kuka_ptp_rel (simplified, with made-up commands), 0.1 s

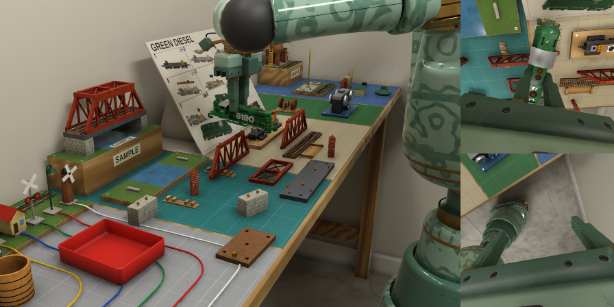R joints 23 128 -17 128 147 -85 46, 296 -415 292, 0 0 -100, 0 -100 0, 110. L joints 83 53 -82 107 118 -110 86, 457 260 136, 0 -1 -100, -5 -100 1, 21. Torso joints 368. Base. Camera -235 1107 421, 61 -72 -34, -76 -65 0

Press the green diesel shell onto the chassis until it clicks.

L: PTP_REL {A1 -0.14, A2 -4.03, A3 0.49, A4 -2.62, A5 -0.15, A6 -1.32, A7 -7.10}
L: GRIP(15.2)
